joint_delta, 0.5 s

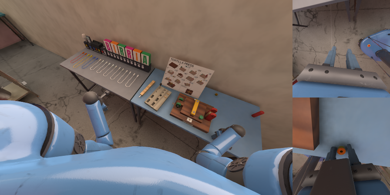R joints 51 9 82 0 -91 -53, 340 -533 14, 0 0 -100, 4 -100 0, 39. L joints 29 -4 130 0 -112 114, 382 382 198, 21 11 -97, -58 -79 -22, 34. Torso joints 808. Base. Camera 99 10 870, 53 8 -84, 16 -99 0

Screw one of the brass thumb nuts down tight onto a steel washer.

R499500493500508501461 L500500499500500500500 B500500500
